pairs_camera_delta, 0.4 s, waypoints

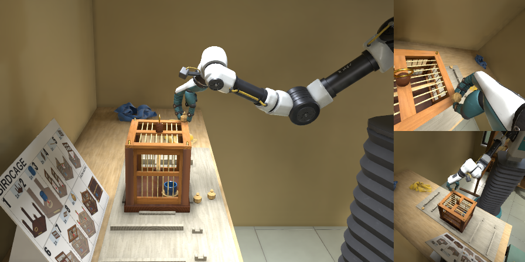R -40 -47 1222, -5 94 35, -68 -29 68, 18, tips 12 29 124, 22 63 125, 6 60 125, -10 43 56, -22 42 51. Base. Camera 621, 5 -94 -34

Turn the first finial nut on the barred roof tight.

position x=-2 y=-5 z=-4 rotation rx=+0.0 ry=-0.5 rz=-0.3 grip=+23 thumb thumb_x=+3 thumb_y=-11 thumb_z=+0 index index_x=+0 index_y=+11 index_z=+0 middle middle_x=+0 middle_y=+13 middle_z=+0 ring ring_x=+0 ring_y=-3 ring_z=+5 little little_x=+0 little_y=-2 little_z=+4 | base forward=+0 left=+0 turn_left=+0.0
